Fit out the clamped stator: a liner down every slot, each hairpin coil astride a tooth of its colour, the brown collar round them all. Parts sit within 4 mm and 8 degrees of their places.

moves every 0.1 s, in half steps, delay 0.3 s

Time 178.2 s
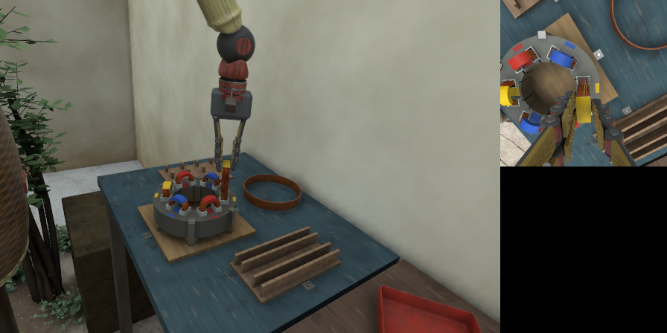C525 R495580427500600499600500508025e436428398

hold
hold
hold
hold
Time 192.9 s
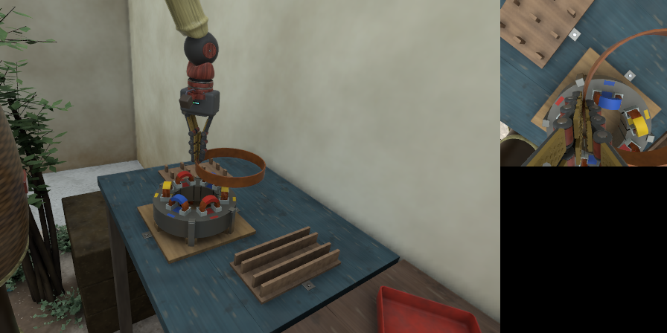C525 R472586446501600501597499475002e426429411

R461496474500512500500
R483498487
R496498495
hold
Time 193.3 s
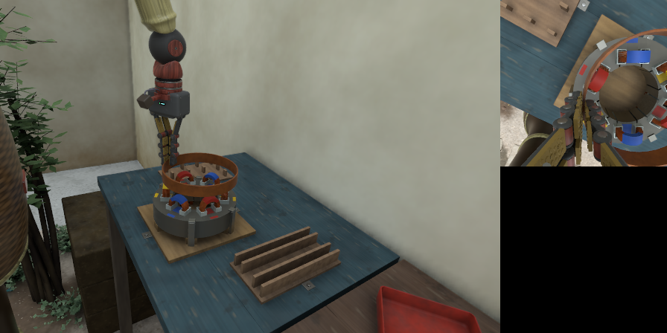C525 R457586437502600501592498460002e419422407

hold
hold
R499498496
R499504496
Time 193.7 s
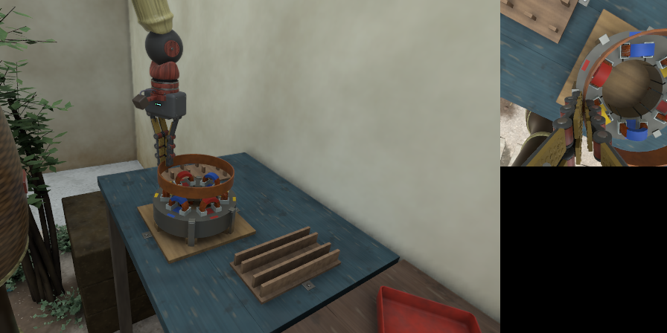C525 R455586436501600500591499458002e418422406

R501514497499500498500
R501526497
R499532498
R499534496
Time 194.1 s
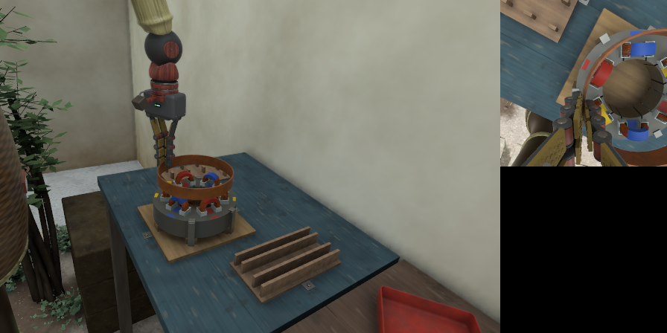C525 R455587435501600500591499458002e419422407

R499530496
R499522496
R499516496
R499514498
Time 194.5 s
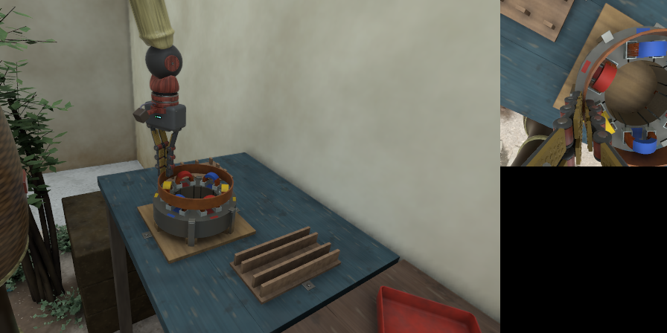C525 R455595436502600500591498458002e422427409

R499512498
hold
hold
R501498497500500500510
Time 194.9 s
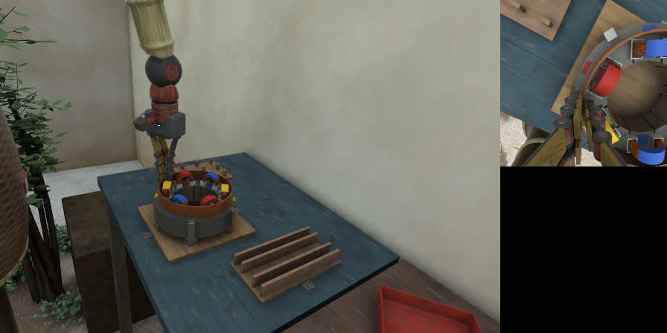C525 R455599435502600500591498458002e424431411

R499498498500500500505
hold
R499496496
hold
R499488498
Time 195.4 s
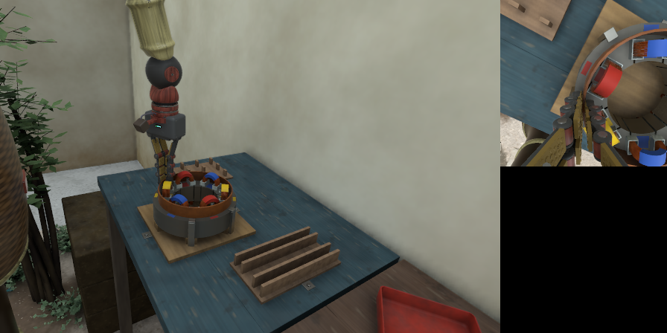C525 R455600436502600500591498458002e424432411

R499480498
R499452498
R499424496500500500534
R495400493
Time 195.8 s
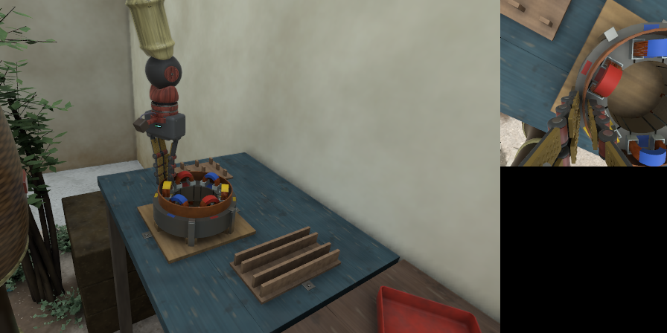C525 R455599435502600500591498458011e424432411

R487394488
R470406475
R452428460
R440458451
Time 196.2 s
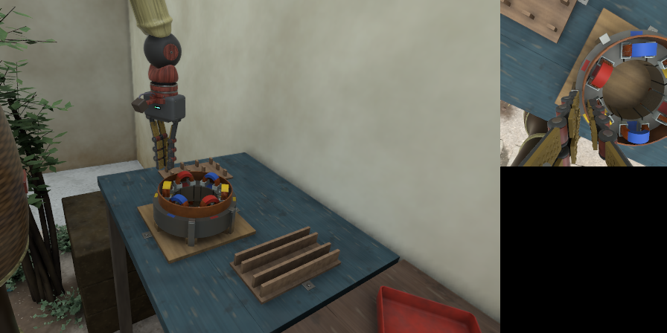C525 R455585435502600500591498458012e417421406

R439482449
R452496462
R473498478
R490498491
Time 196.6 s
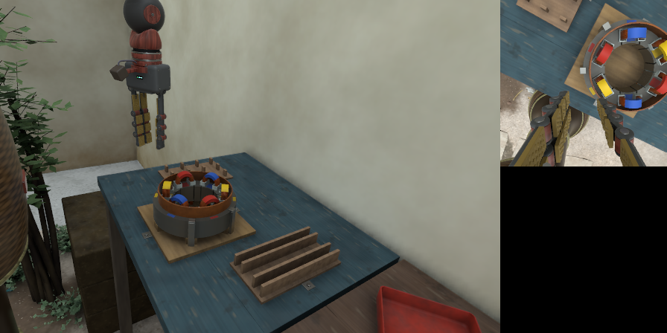C525 R446570428503600500591498458043e406407397

hold
hold
hold
hold
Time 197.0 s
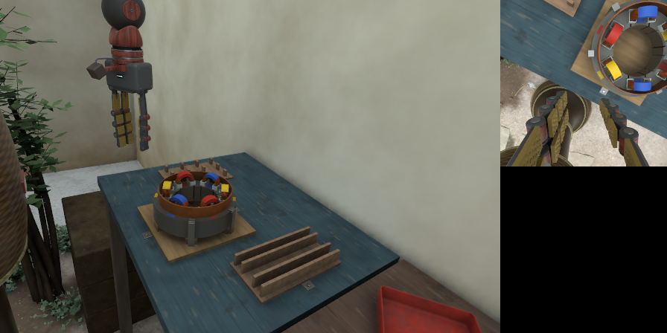C525 R439570423502600500591498459045e403405395

R499496496
hold
hold
hold
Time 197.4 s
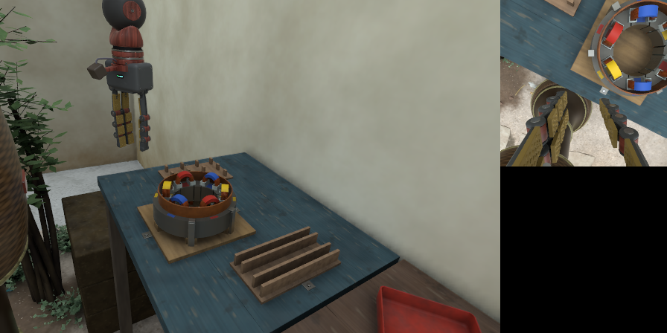C525 R439570423502600500591498458045e403405395

hold
hold
hold
hold
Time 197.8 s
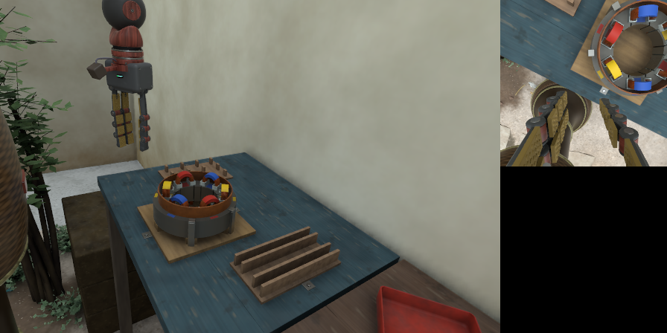C525 R439570423502600500591498458045e403405395

hold
hold
hold
hold
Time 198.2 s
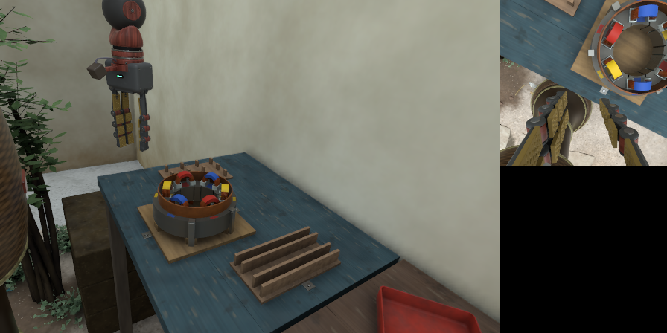C525 R439570423502600500591498458045e403405395

done
